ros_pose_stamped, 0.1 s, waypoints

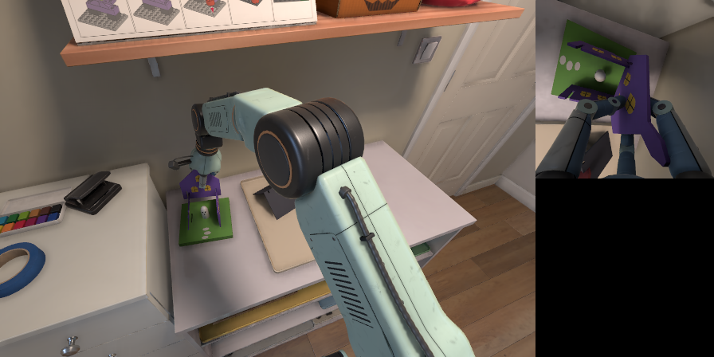R 619 195 138, 19 22 -96, 95 -29 13, 0, tips 0 -6 144, 6 7 145, -3 8 144. Base. Camera 51 182 676, 67 -24 -70, -34 -94 0
pose: {position: {x: 0.6191, y: 0.1952, z: 0.1383}, orientation: {x: -0.790, y: -0.595, z: -0.145, w: 0.029}}
gripper: {position: 0.0000}
thumb: {thumb_x: 0.0000, thumb_y: -0.0057, thumb_z: 0.1439}
index: {index_x: 0.0064, index_y: 0.0069, index_z: 0.1449}
middle: {middle_x: -0.0032, middle_y: 0.0079, middle_z: 0.1441}
base: {forward: 0.0000, left: 0.0000, turn_left: 0.000}

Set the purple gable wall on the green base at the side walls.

pose: {position: {x: 0.6182, y: 0.1959, z: 0.1248}, orientation: {x: -0.787, y: -0.598, z: -0.146, w: 0.031}}
gripper: {position: 0.0274}
thumb: {thumb_x: 0.0000, thumb_y: 0.0168, thumb_z: 0.1283}
index: {index_x: -0.0207, index_y: -0.0120, index_z: 0.1201}
middle: {middle_x: 0.0204, middle_y: -0.0121, middle_z: 0.1206}
